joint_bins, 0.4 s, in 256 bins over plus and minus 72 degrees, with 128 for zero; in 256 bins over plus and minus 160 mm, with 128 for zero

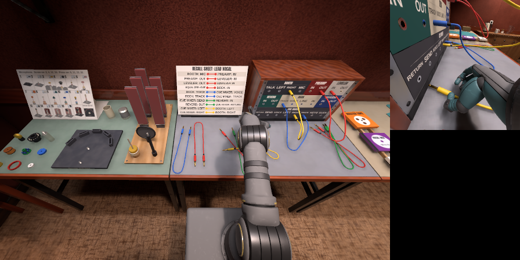R joints 3 68 -15 62 124 -38 -22, 654 -244 23, 59 -19 -78, -31 -95 0, 13, tips 14 21 91, 14 57 92, 6 37 62. Torso joints 559. Base. Head 0 49. Camera 18 158 709, 66 0 -75, 0 -100 0

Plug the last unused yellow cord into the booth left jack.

130 140 130 113 129 124 127 42 128 128 128 128 128 128 128 128 128 128 128 128 128 128 128
